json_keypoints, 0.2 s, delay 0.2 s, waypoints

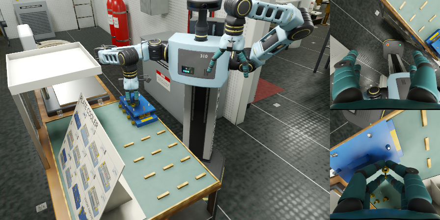R 383 -233 123, 0 0 -100, 90 44 0, 0, tips 19 -6 131, 19 9 131, -19 9 130, -19 -6 131. L 372 176 341, 0 0 -100, 0 -100 0, 112, tips 19 66 131, 19 -66 131, -19 -66 131, -19 66 131. Base. Camera 1203 235 710, -77 -29 -56, -34 94 -2
{"right": {"points": [382.8, -232.8, 243.5, 374.0, -237.4, 123.5, 392.0, -228.5, 123.5], "thumb": [19.0, -6.0, 130.9], "index": [18.6, 8.7, 131.1], "middle": [-18.6, 8.5, 130.4], "ring": [-18.6, -6.4, 130.6]}, "left": {"points": [372.2, 175.6, 460.9, 372.0, 109.7, 340.9, 372.0, 241.4, 340.9], "thumb": [18.6, 66.1, 131.0], "index": [18.6, -66.1, 131.0], "middle": [-18.6, -66.1, 131.0], "ring": [-18.6, 66.1, 131.0]}, "base": [0.0, 0.0, 0.000]}

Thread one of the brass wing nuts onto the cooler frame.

{"right": {"points": [382.3, -234.5, 230.6, 374.6, -241.2, 110.6, 390.2, -228.0, 110.6], "thumb": [19.0, 3.9, 126.2], "index": [18.6, -8.2, 123.1], "middle": [-18.6, -6.6, 123.0], "ring": [-18.6, 6.9, 123.6]}, "left": {"points": [372.0, 175.5, 460.9, 371.8, 109.6, 341.0, 371.9, 241.3, 340.9]}, "base": [0.0, -0.1, 0.000]}
